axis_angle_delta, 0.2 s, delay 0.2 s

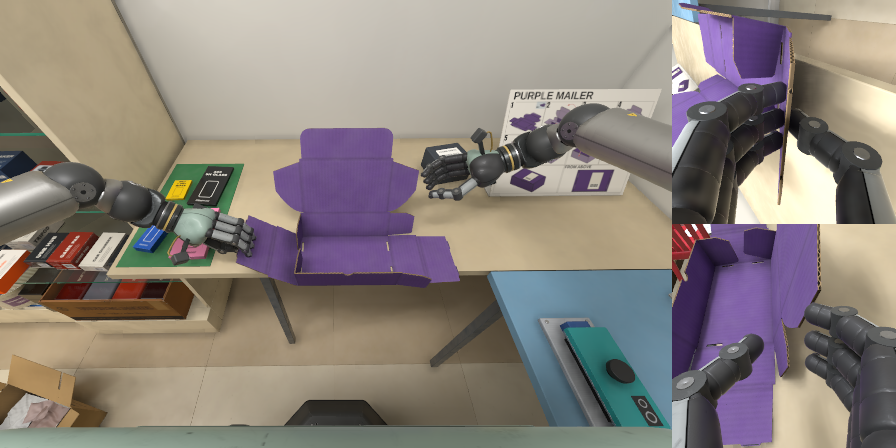R 612 -235 156, -1 87 -49, 100 -1 -3, 32, tips 0 -25 145, 23 25 147, 0 24 147, -23 24 147. L 486 205 89, 1 -78 -63, 0 63 -78, 0, tips 0 9 144, 23 -6 146, 0 -5 146, -23 -5 146. Base. Head 0 50. Camera 132 0 591, 64 0 -77, 0 -100 0

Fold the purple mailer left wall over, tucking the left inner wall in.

right position: 2.0 5.2 0.0; rotation: 0.22 0.97 0.05 14.7; gripper: 2.0; thumb: 0.0 0.7 -0.1; index: 0.0 -0.6 0.0; middle: 0.0 -0.7 0.0; ring: 0.0 -0.6 0.0
left position: -0.1 0.1 0.0; rotation: -1.00 0.00 0.02 0.1; thumb: 0.0 -2.4 -1.4; index: 0.0 1.0 -0.5; middle: 0.0 1.3 -0.7; ring: 0.0 1.3 -0.7
base: 0.0 0.0 0.0
